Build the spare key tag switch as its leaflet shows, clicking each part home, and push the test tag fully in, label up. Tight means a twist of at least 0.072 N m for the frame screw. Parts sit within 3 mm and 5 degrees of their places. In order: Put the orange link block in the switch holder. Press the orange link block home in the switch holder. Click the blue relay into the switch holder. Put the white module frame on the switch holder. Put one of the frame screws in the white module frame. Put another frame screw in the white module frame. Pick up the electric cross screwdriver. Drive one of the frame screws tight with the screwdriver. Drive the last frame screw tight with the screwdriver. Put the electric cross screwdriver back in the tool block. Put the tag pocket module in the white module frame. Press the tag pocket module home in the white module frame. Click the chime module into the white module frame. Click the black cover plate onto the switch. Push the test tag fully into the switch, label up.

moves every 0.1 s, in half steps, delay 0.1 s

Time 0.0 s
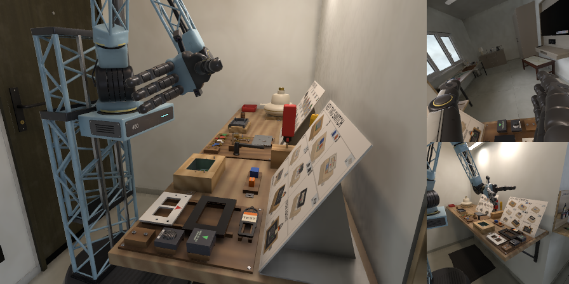C518 R479511397485508401408535517152t500408676i530590678m500590678r470590678e429407475

hold
B496500500
B487500500
B474500500
B461500500
B451500500
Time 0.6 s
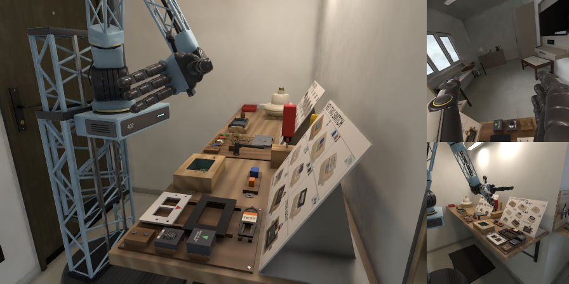C518 R470511401485508402408535517152t500408676i530590678m500590678r470590678e419407479

B444500500
B439500499
B436500499
B437500499
B441500500
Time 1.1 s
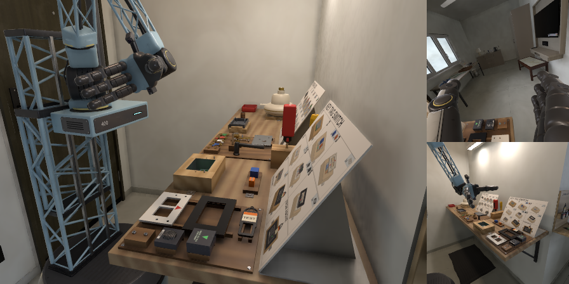C518 R439511413485508402408535517152t500408676i530590678m500590678r470590678e389407491

B448500500
B457500500
B469500500
B482500500
hold
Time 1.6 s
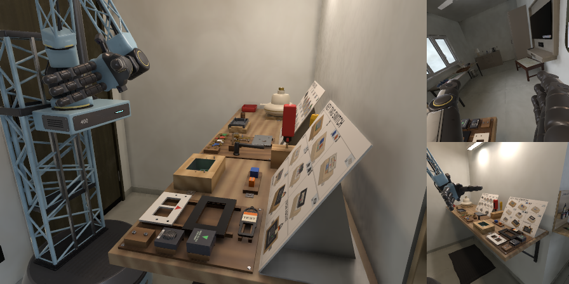C518 R421511420485508401408535517152t500408676i530590678m500590678r470590678e371407498

hold
hold
hold
hold
Ri500505498r500505498
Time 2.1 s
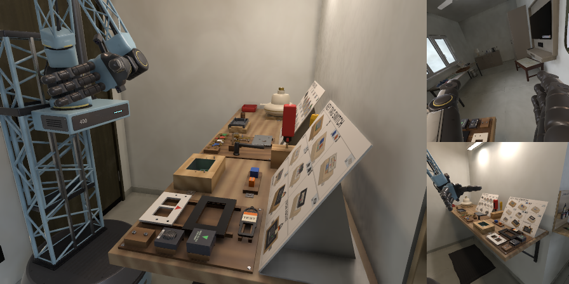C518 R421511420485508402408535517152t500408676i530590678m500590678r470590678e371407498

Ri500516492r500516492
Ri500522488r500522488
Ri500523486r500523486
Ri500516489r500516489
Ri500513490r500513490
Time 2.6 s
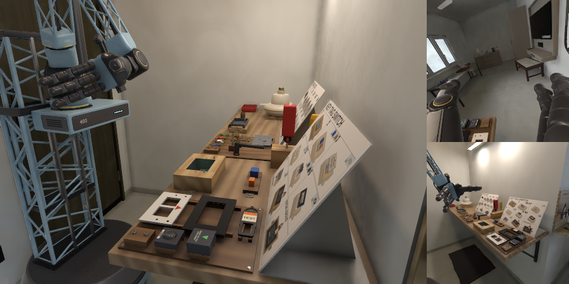C518 R421511420485508402408535517152t500407676i530616664m500590678r470616664e371407498

Ri500509493r500509493
hold
Rt500502500m500499500
R512506499503494498500t500505500m500495500
R526512501506488495500t500508500m500492500
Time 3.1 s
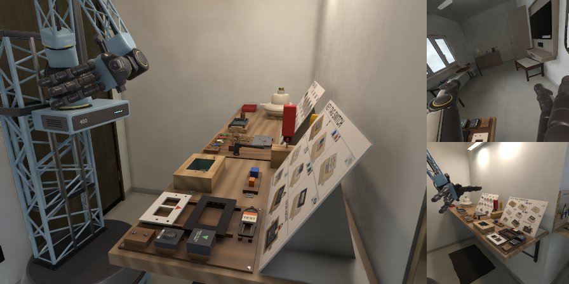C518 R422512420486509401408535516152t500410676i530625657m500588678r470625657e371407498

R546520500511478491500t500510500m500490500
R564528501516468488500t500510500m500490500
R584536504522458486500t500509499m500490499
R600542506526450488500t500507499m500490499
R611544511528444491500t500506500m500490500e472496496
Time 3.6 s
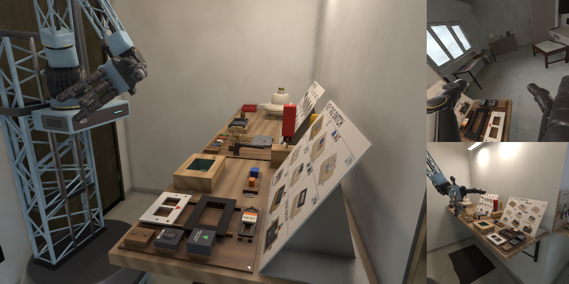C518 R441520421517524404410544495125t500423676i530625657m500572678r470625657e368406500

R614546514529440495500t500506500m500489500e469502483
R612546518528438501500t500507500m500489500
R614548524526436505500t500508500m500488500
R613548527524434512500t500508500m500489500
R611550526522434519500t500509500m500488500
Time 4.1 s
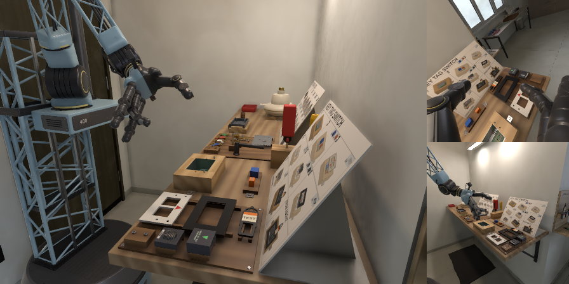C518 R473533427561545434422547460099t500433676i530625657m500555678r470625657e363410489

R607550529519436525500t500509500m500488500
R602552531516440531500t500509500m500488500
R581544524512452529500t500509500m500488500
R557534519508464527500t500509500m500488500
R545526516505470524500t500509500m500488500
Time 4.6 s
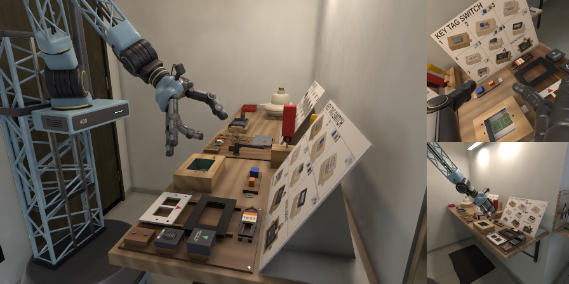C518 R496546434568567472436536432070t500445676i530625657m500538678r470625657e371417477

R544524514504474522500t500510500m500488500
R539524511501478522500t500511500m500488500
R534520512500482520500t500511500m500495500
R530518510497484520500t500512500m500495500
R528520507497486520500t500512500m500496500
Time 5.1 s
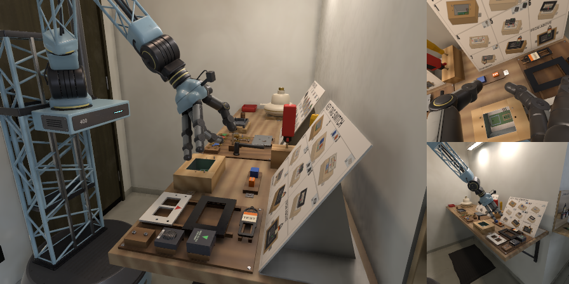C518 R506552438559580485445525420042t500459676i530625657m500524678r470625657e387419482

R529520508499486521500t500513500e555514516
R530522510499484521500t500513499
R533526507495484526500t500502499m500497499e567524512
R540530510492482532500t500508497i500498502m500487495r500498502e578530516
R543534513491482534500t500502500i500500499m500501500r500499500e580538509
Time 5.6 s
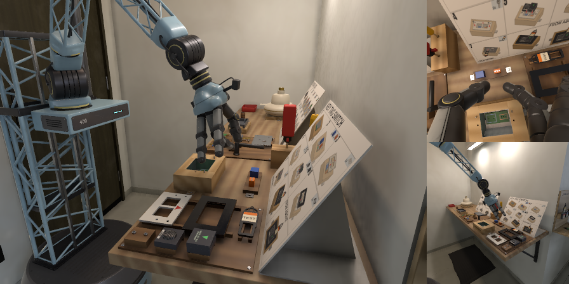C518 R515559440541591490454511412023t500471675i530625657m500518677r470625657e403425485

R544540509490482540500t500504500m500503501e588552503
R550544507485482547500t500502501i500501499r500501499e601568503
R553548510479484549500t500501500m500498500e611578516
R547548509478488544500t500507497i500500499m500486495r500501499
R538542506480492536500t500501500i500503497m500501500r500504496
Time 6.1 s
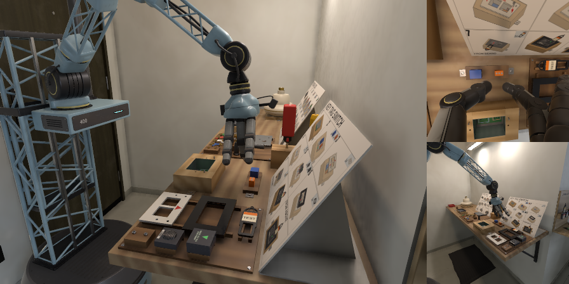C518 R526571442505598481469484406016t500476675i530621660m500516677r470621660e429443487

R528536504485494527500t500501501i500505496r500505496e576558540
R518526504489496516500i500503497m500509503r500505496
Ri500505496r500504496
Rr500501499
Rr500502498
